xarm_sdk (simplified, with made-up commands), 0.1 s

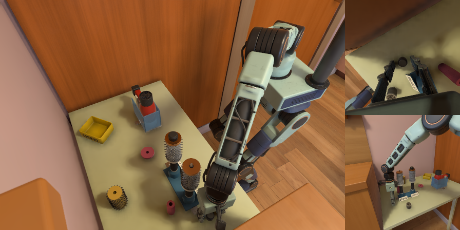R 495 405 784, 0 0 -100, 100 -6 0, 53. Camera 687 610 1606, -20 -62 -76, -94 33 -2
arm.set_servo_cartesian([495.1, 405.1, 784.2, -179.8, -0.2, 86.7])
arm.set_gripper_position(330)

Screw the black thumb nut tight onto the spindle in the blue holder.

arm.set_gripper_position(83)
